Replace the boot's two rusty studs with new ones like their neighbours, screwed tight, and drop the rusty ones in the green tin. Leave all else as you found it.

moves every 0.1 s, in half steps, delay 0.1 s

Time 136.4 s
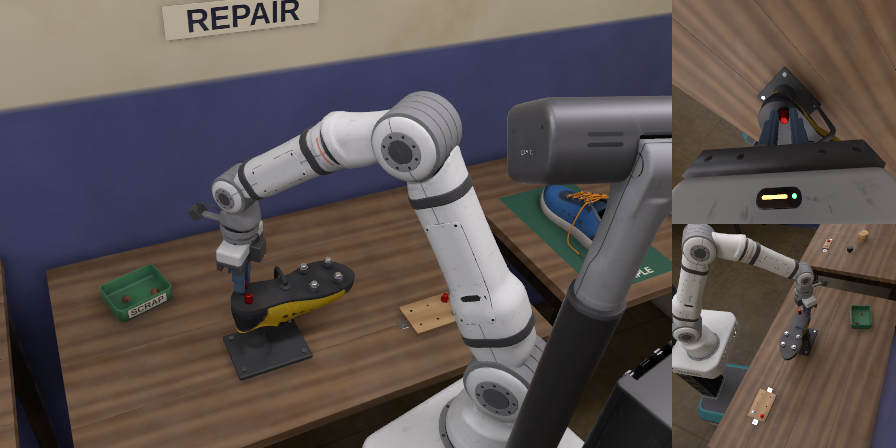C540 R465721467500600500531500595015e531609428

hold
R502498500
hold
hold
hold
R500500500
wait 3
R500500500500500500510
R500500500500500500509
hold
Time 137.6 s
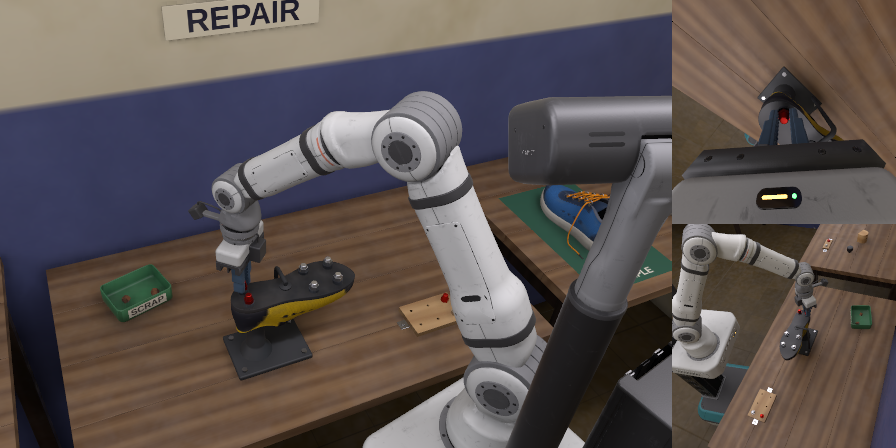C540 R465721467500600500531500595023e530609428

hold
hold
R502498500500472500500
R502494500500428500500
R500494500500398500500
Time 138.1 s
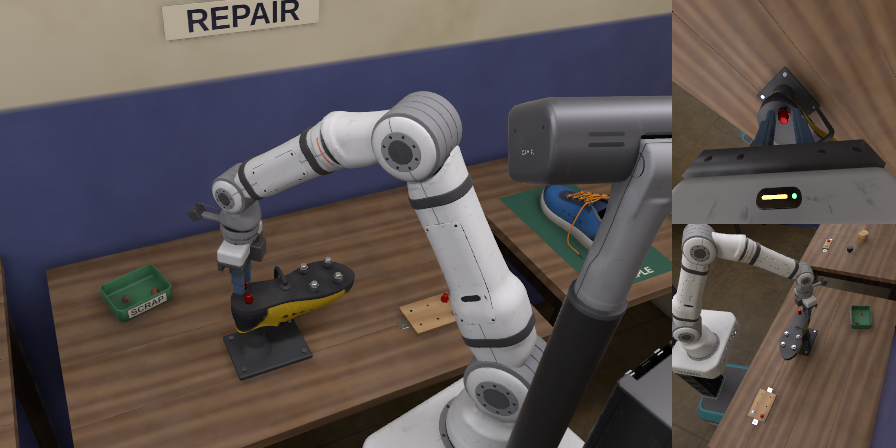C540 R465721467500600500509500600024e531609428

R500498500500388500500
R500500500502386500500
R500500500502386500500
R500500498502386500500
R500500498500386498500
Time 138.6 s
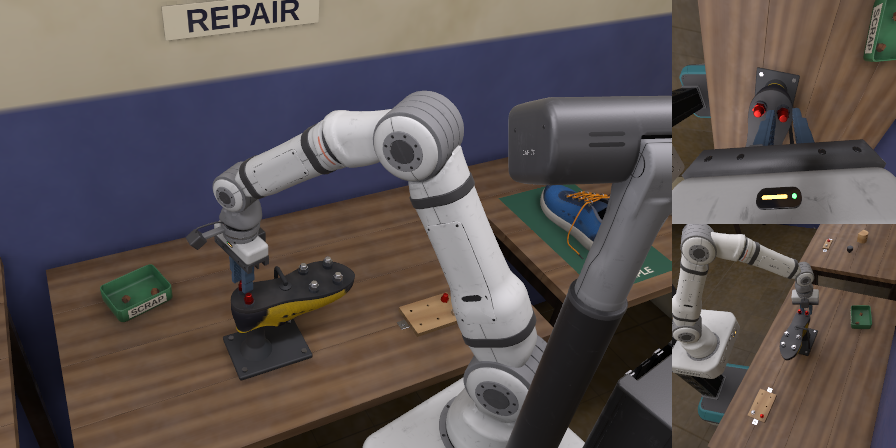C540 R465720467499600500428500569024e531608428

R500500500500386498500
R500500500500386500500
R500500500502386500500
R502500500502386500500
R500500500502386498500
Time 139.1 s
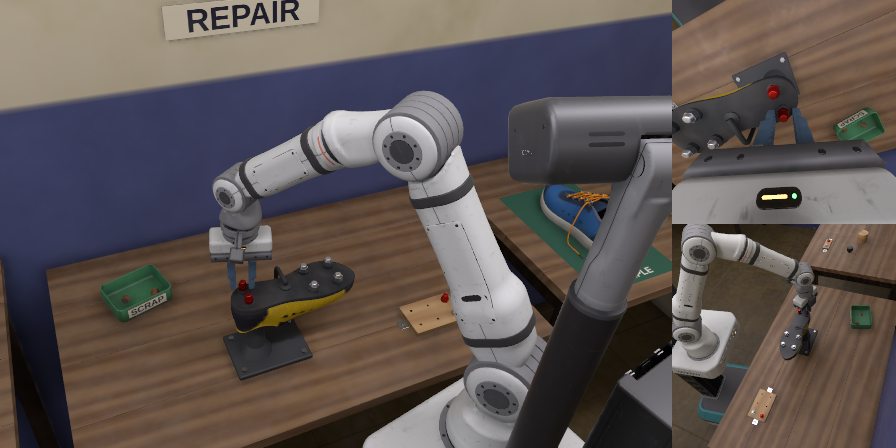C540 R465720467500600500406500466024e531608428

R500500500500386498500
R500500500500386500500
R500500500500386500500
R500500500502386500500
R500500500502386500500
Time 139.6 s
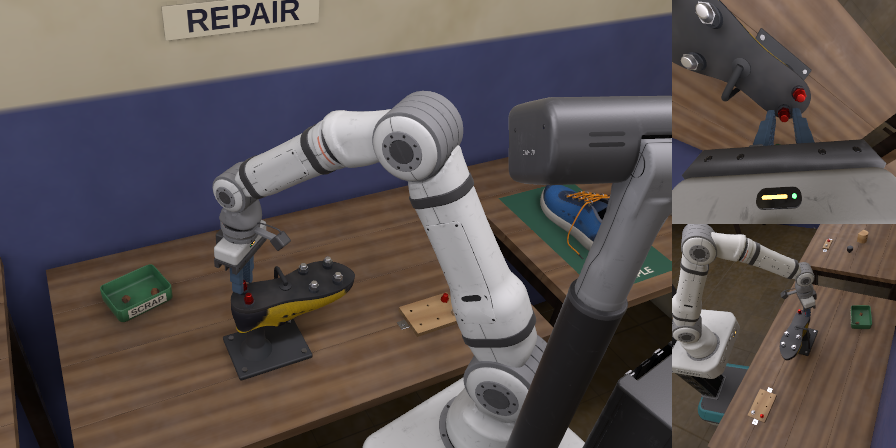C540 R465721467500600500478500402024e531609428

R500500500502386500500
R502500500502386498500
R500500498502386498500
R500500498500386498500
R500500500500386500500
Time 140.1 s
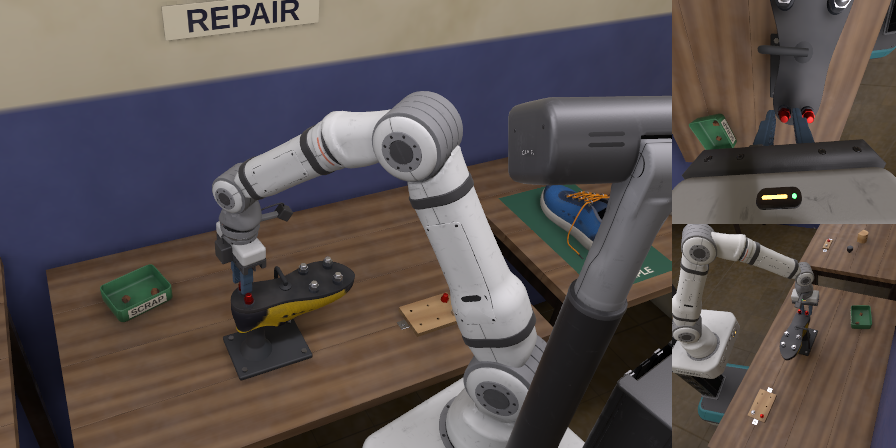C540 R465721467500600500571500429024e531609428

R500502502500386500500
R500502500502386500500
R500500500502386500500
R500498498500414500500
R502500500500458500500
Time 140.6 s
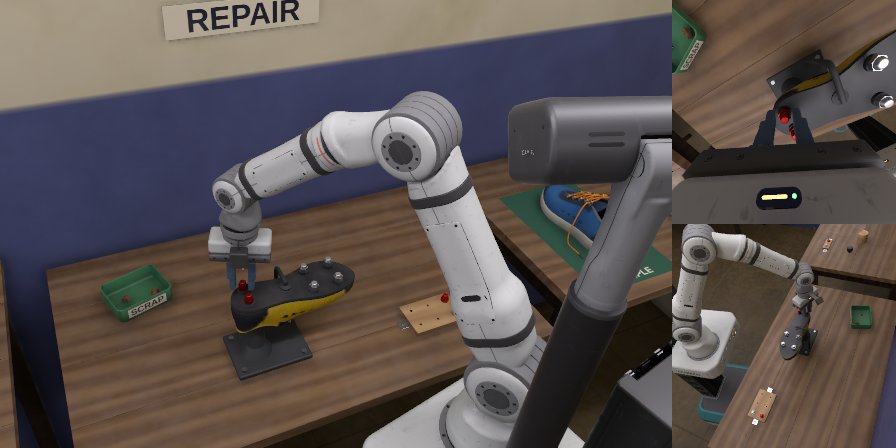C540 R465721467500600500599500516024e531609428

R500500500500488500500
R500500500
hold
R500500500500502500476
hold
hold
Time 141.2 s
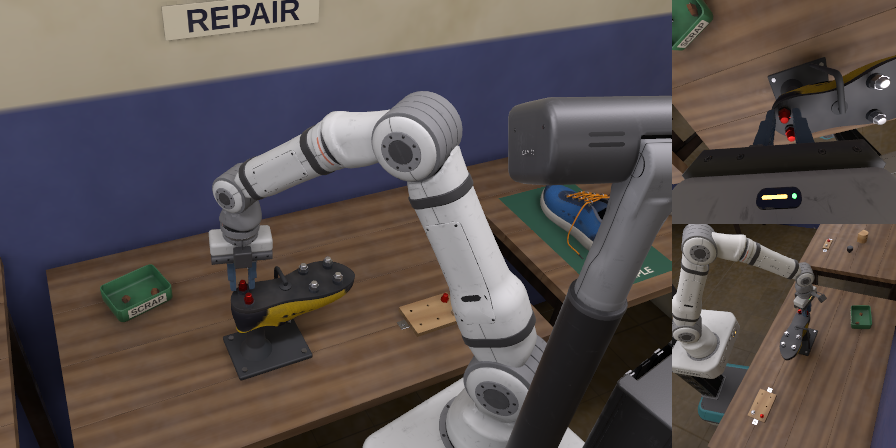C540 R465721467500600500598500521024e531609428

hold
hold
R500500500500528500500
R500500500500570500500
R500500500500602500500
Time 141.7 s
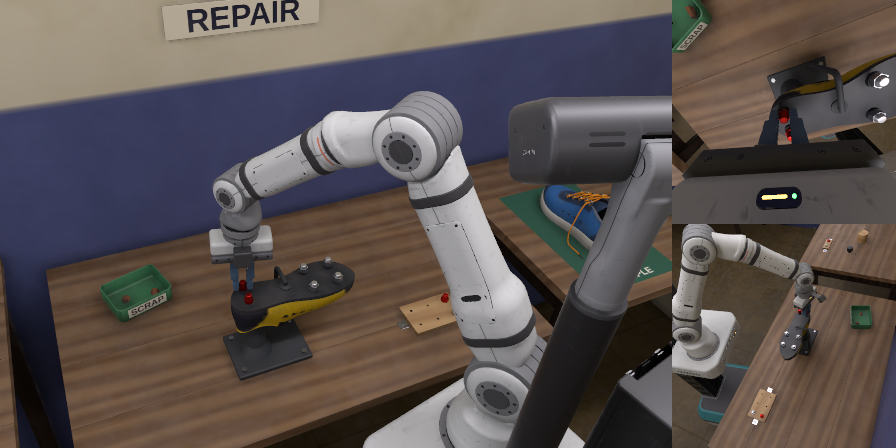C540 R465721467500600500600500508015e531609428

R500500500500612500500
R498500500498614502500
R498500500498614502500
R498500500498614502500
R498500500500614500500
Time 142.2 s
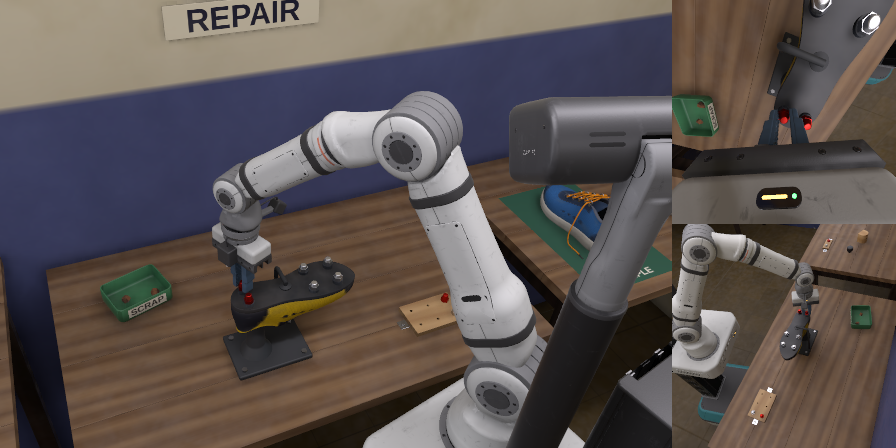C540 R465721467500600500562500421015e531609428

R498500500500614500500
R498500500500614502500
R498500500498614502500
R498500500498614502500
R498500500500614502500
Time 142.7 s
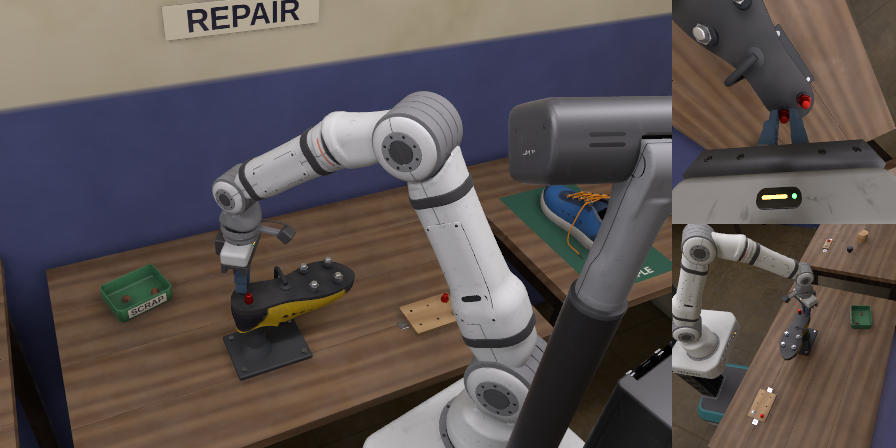C540 R465721467500600500467500406015e530609428

R498500500500614502500
R498500502500616502500
R498500502500616502500
R498500502500614502500
R500500502500614502500
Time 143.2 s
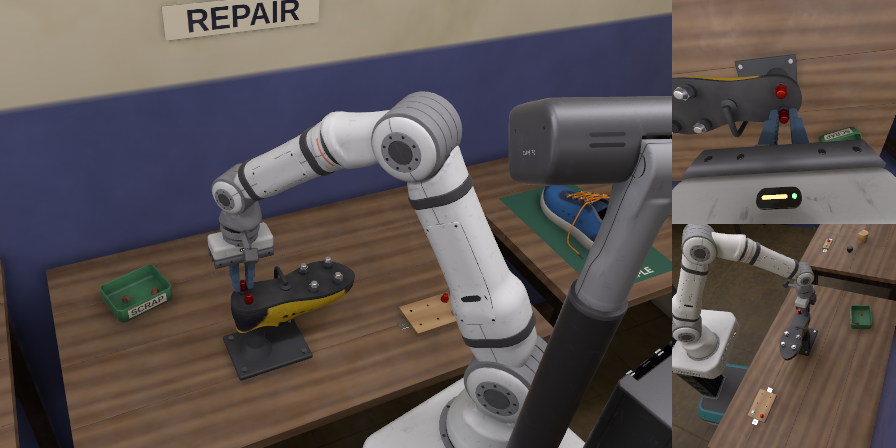C540 R465721467501600500405500469015e530609428

R500500502500614502500
R500500502500614502500
R500500502500614502500
R500500502500614502500
R500500502500614502500
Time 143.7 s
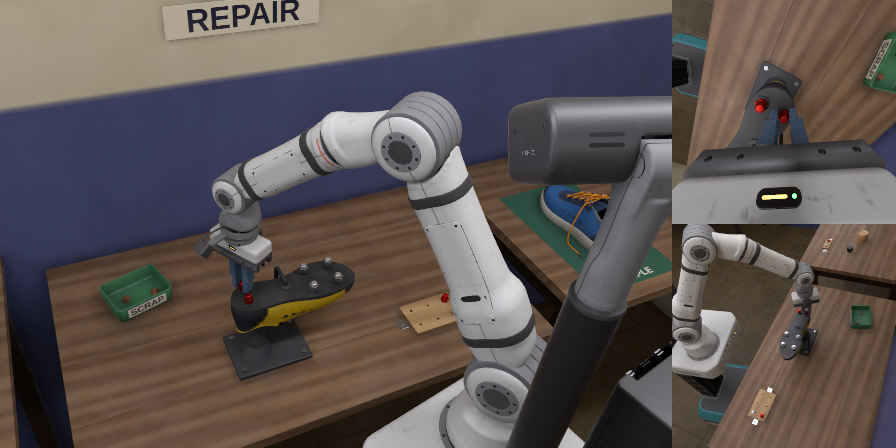C540 R465721467500600500429500571015e530609428

R500500500500614502500
R500500500500614502500
R500500500500614502500
R500500500498586502500
R500500500498544500500
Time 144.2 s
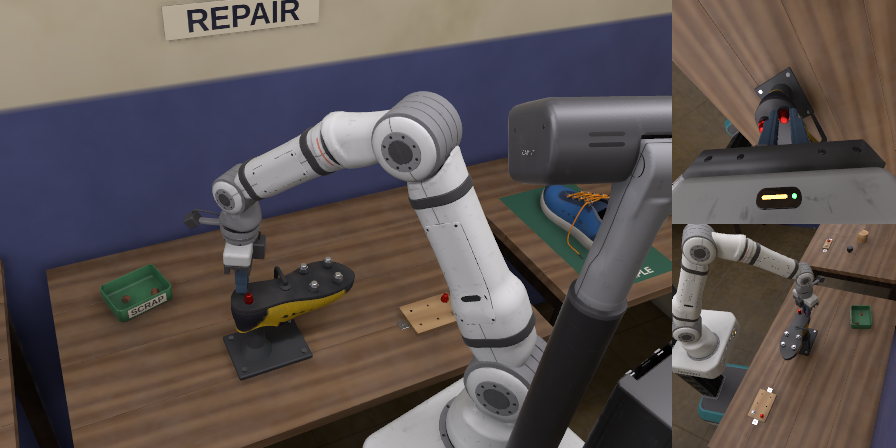C540 R465721467500600500512500599015e530609428

R500500500500512500500
hold
R500500500500500500510
R500500500500500500509
hold
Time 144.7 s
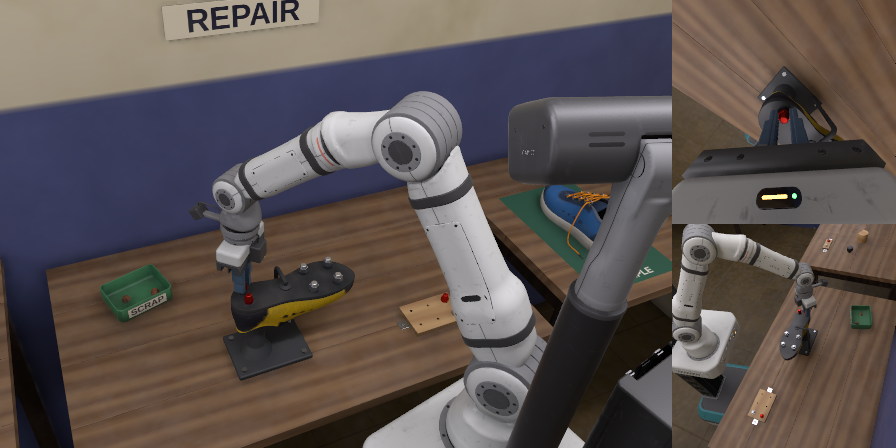C540 R465721467500600500531500595022e530609428

hold
R500500500500498500500
R500500500500472500500
R500498500500428500500
R500498500500398500500
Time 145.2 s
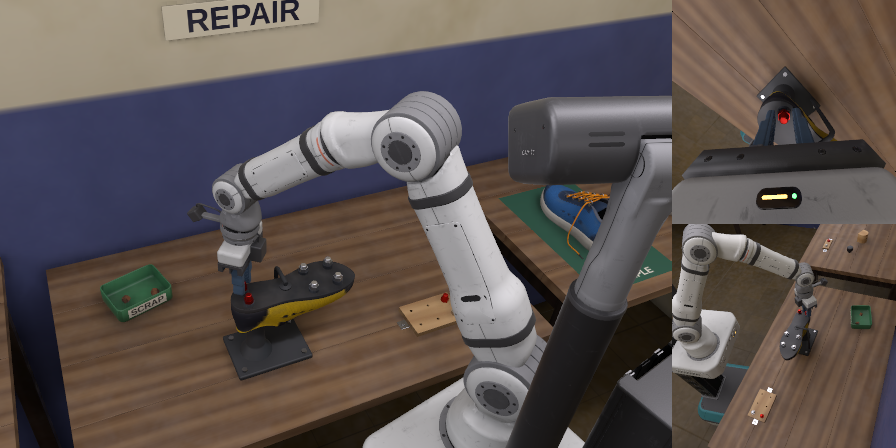C540 R465721467500600500509500600024e530609428

R500500500502388500500
R500500500502386500500
R502500498502386498500
R502498500500386498500
R500500500500386500500
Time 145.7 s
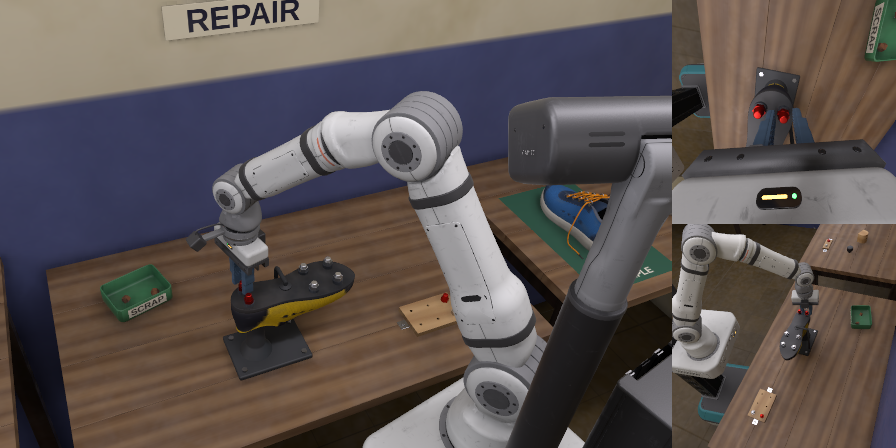C540 R465721467500600500421500562024e531609428

R500500500500386500500
R500500500502386500500
R500498500502386498500
R500500500500386498500
R500500498500386498500
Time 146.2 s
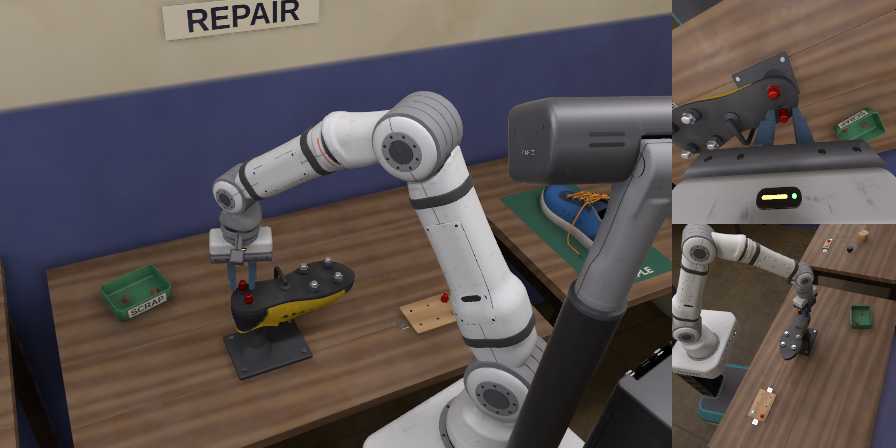C540 R465721467500600500406500466024e530609428

R500500500500386500500
R500500500502386500500
R500500500502386500500
R500500500500386500500
R500498500500386498500
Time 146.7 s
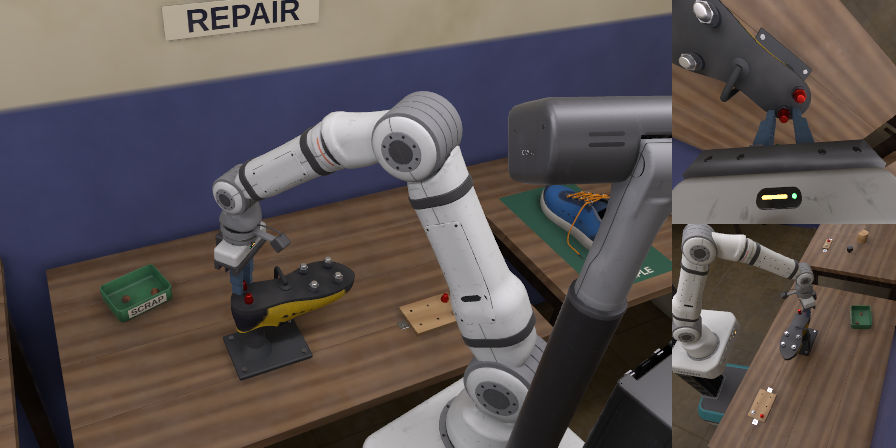C540 R465721467500600500478500402024e531609428

R500500500502386498500
R500500498502386500500
R502500500500386500500
R502498500500386500500
R500500500502386500500
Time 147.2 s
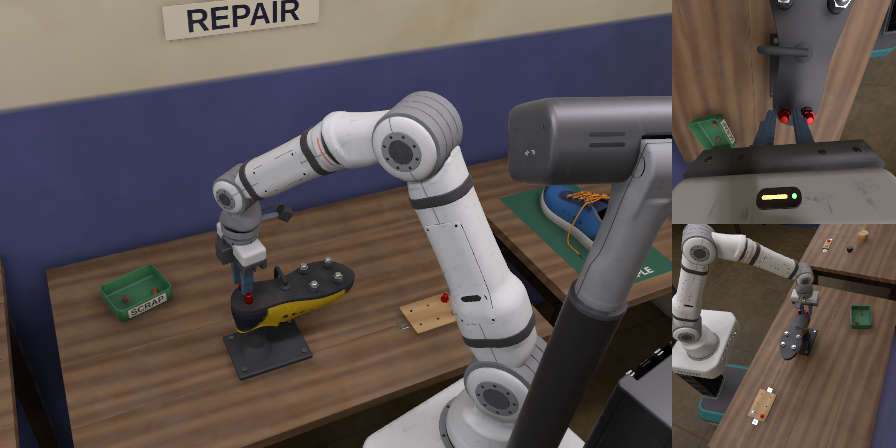C540 R465721467500600500571500429024e531609428

R500500500502386500500
R500500500502386498500
R500500500500386498500
R500500500500414500500
R500498500500456500500
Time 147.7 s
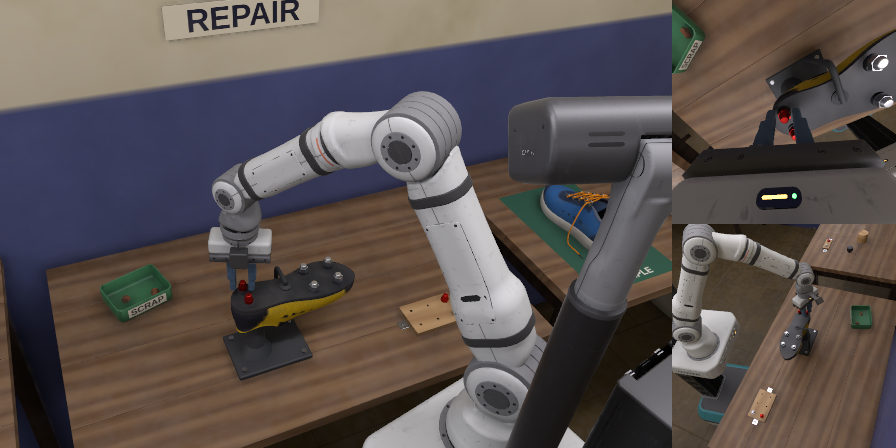C540 R465721467500600500599500516024e530609428

hold
hold
R500500500500502500476
hold
hold
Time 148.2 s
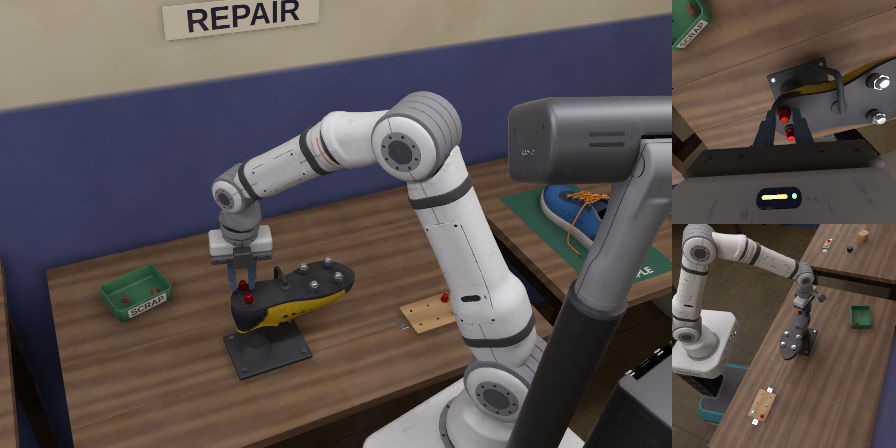C540 R465721467500600500598500521016e530609428

hold
hold
R500500500500528502500
R500500500500570502500
R500500500500602500500
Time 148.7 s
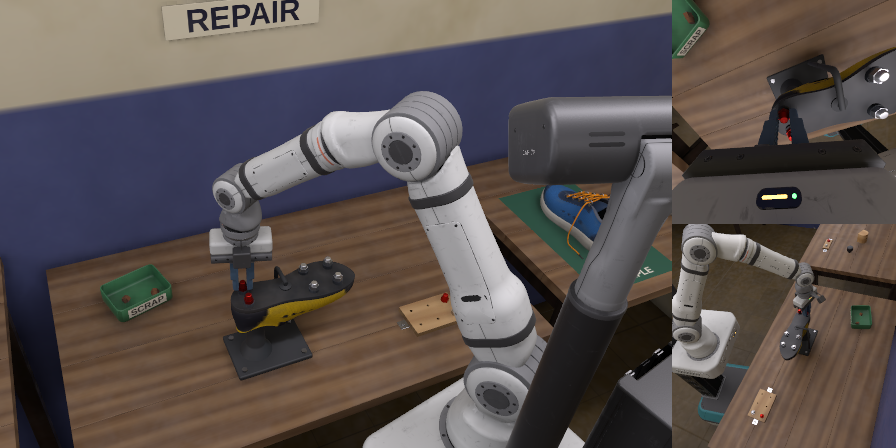C540 R465721467500600500600500499015e531609428

R500500500500612500500
R500500500500614502500
R498500500498614502500
R498500500498614502500
R498500500500614502500
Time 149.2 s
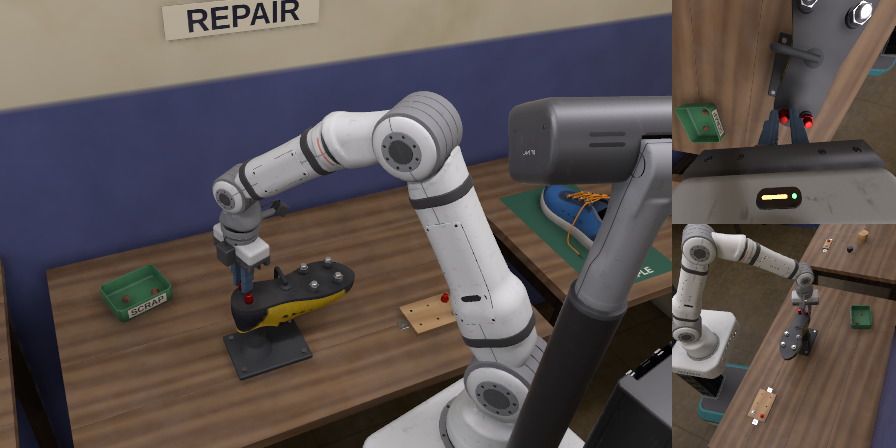C540 R465721467500600500554500416015e530609428

R498500500500614502500
R498500500498614502500
R498500500498614502500
R498500500498616502500
R498500500498616502500
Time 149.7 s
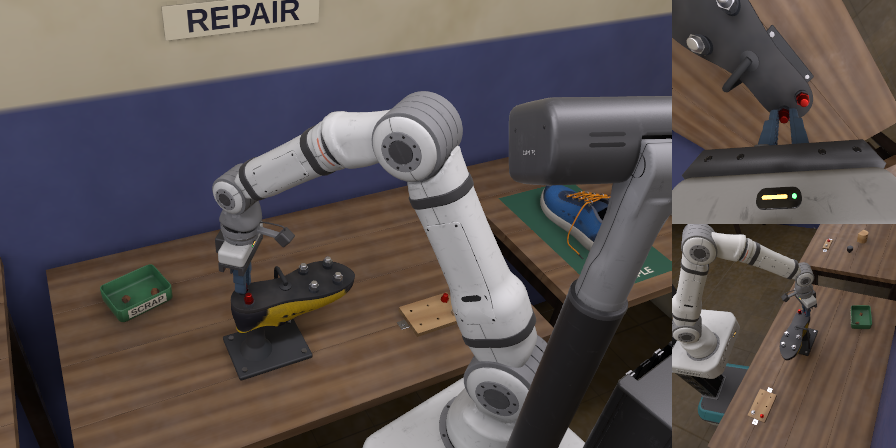C540 R465721467500600500467500406015e530609428

R498500500498614502500
R498500500500614502500
R498500502500614502500
R498500502498614502500
R500500502498614502500
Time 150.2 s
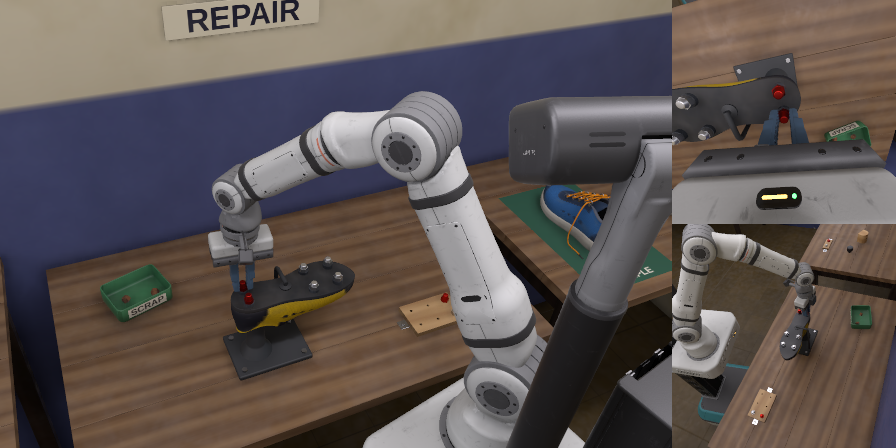C540 R465721467500600500401500488015e530609428

R500500502500614502500
R500500502500614502500
R500500502500614502500
R500500502500614502500
R500500500500614500500
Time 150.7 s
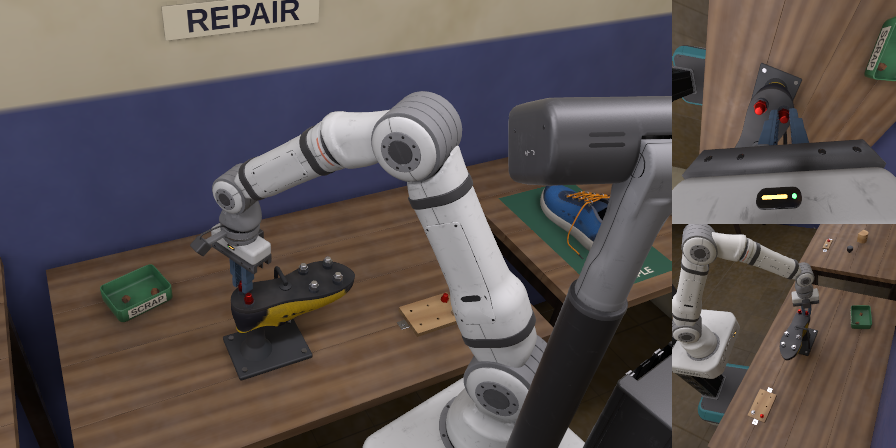C540 R465721467500600500429500571015e530609428

R500500500500614500500
R500500500500614502500
R500500500500614502500
R500500500498586502500
R500500500500544500500
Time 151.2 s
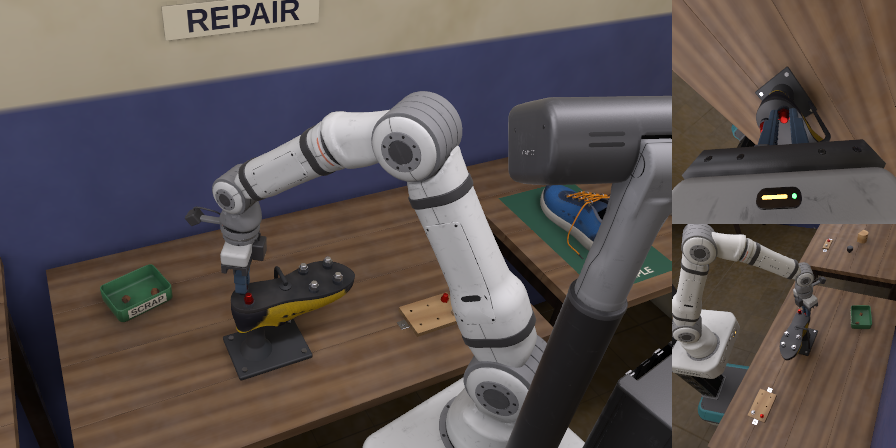C540 R465721467500600500521500598015e530609428

R500500500500512500500
hold
R500500500500500500510
R500500500500500500508
hold
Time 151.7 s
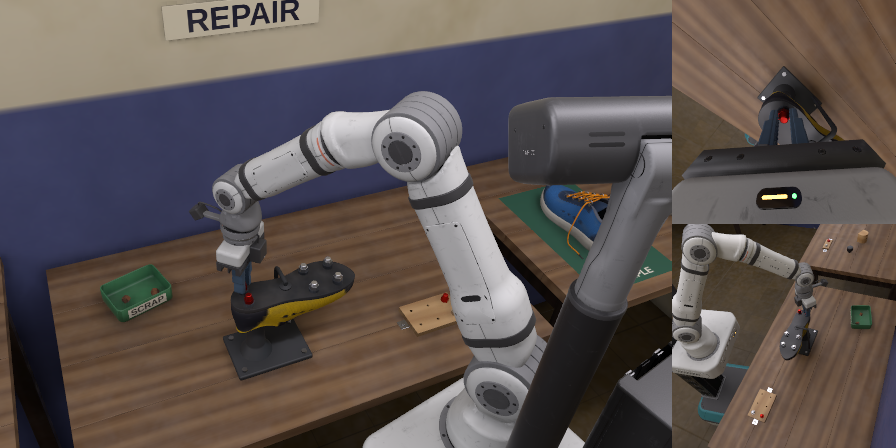C540 R465721467500600500531500595021e530609428

hold
hold
R500500500500472500500
R500500500500428500500
R500500500500396500500
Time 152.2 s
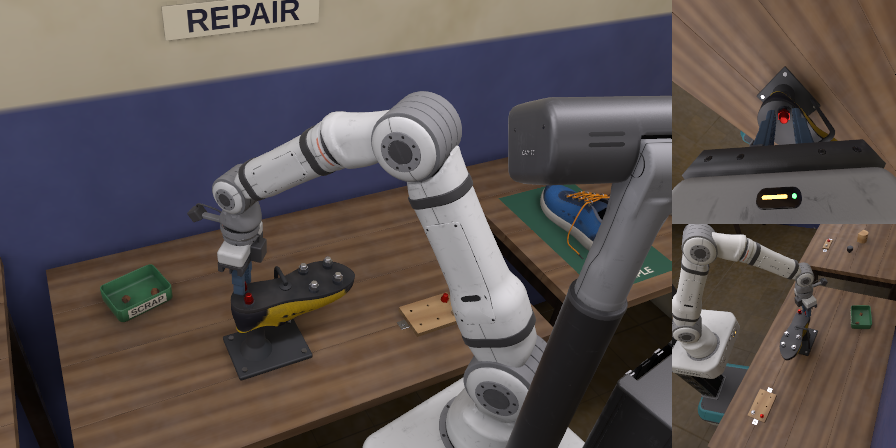C540 R465721467500600500509500600023e530609428

R500500500500388500500
R500500500502386500500
R500500500502386500500
R500498498502386498500
R500498500500386498500
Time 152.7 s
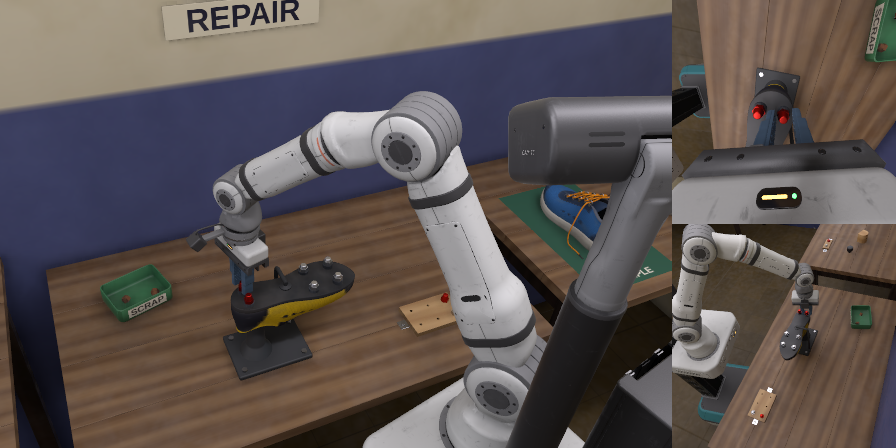C540 R465721467499600500428500569023e530609428

R500500500500386500500
R502500500500386500500
R502500500502386500500
R500500500502386498500
R500500500502386498500
